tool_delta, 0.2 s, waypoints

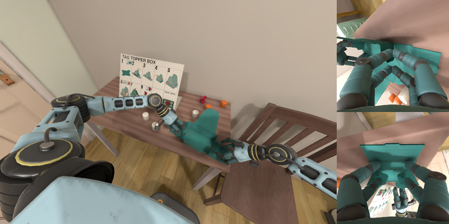R 258 540 232, -55 74 38, -57 0 -82, 44, tips 19 -30 131, 19 30 131, -19 31 131, -19 -30 131. L 64 522 333, 60 74 -29, -49 63 60, 0, tips 19 5 130, 19 -6 131, -19 -7 130, -19 3 130. Base. Head 27 48. Camera 568, 0 74 67, 100 0 0

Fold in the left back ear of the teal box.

R504500504500500500499t500500500i500499500m500501500r500500500 L463508486490502476500t500484492i500525486m500522488r500477486 B500500500
